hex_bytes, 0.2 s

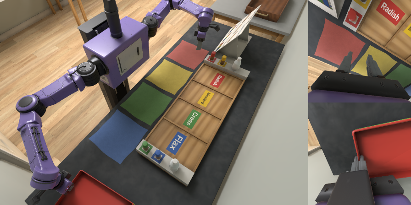R -400 877 145, 0 100 0, 88 0 -48, 3. L 281 809 1002, 0 100 0, -26 0 -97, 44. Base. Camera 1800, -2 83 56, 100 3 0

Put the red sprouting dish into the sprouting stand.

80480873C800800800FFF80080080080080080088B800800800
